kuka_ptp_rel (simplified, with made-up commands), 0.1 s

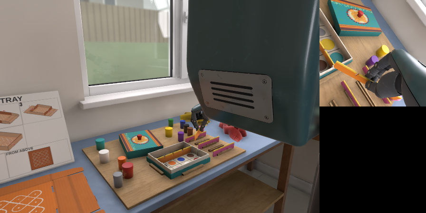R joints -3 61 -8 110 64 -54 -7, 463 -303 92, 0 1 -100, 89 45 0, 0, tips 15 39 125, 24 52 126, 6 53 126, -10 40 60, -21 39 55. Torso joints 703. Base. Camera -124 330 422, 78 -56 -26, -58 -81 -1

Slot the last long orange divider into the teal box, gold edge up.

PTP_REL {A1 2.91, A2 -0.33, A3 -2.36, A4 -1.51, A5 5.14, A6 -2.56, A7 -9.08}
SET_thumb({thumb_x 0.3, thumb_y 1.0, thumb_z -0.2})
SET_ring({ring_x 0.0, ring_y 1.0, ring_z -0.8})
SET_little({little_x -0.3, little_y 1.2, little_z -1.3})
